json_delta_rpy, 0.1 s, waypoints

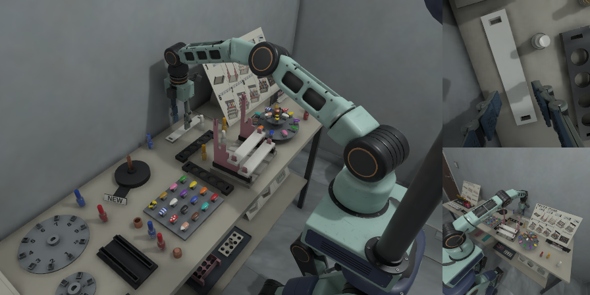R 728 -60 59, 5 0 -100, -100 0 -5, 51. Base. Camera -26 653 796, 47 -60 -65, -79 -61 0

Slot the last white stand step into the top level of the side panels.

{"arm": {"position": {"x": 0.4, "y": 9.8, "z": -6.0}, "rotation": {"roll": -0.1, "pitch": 0.0, "yaw": 0.1}}, "base": {"forward": 0.6, "left": -0.4, "turn_left": 0.0}}
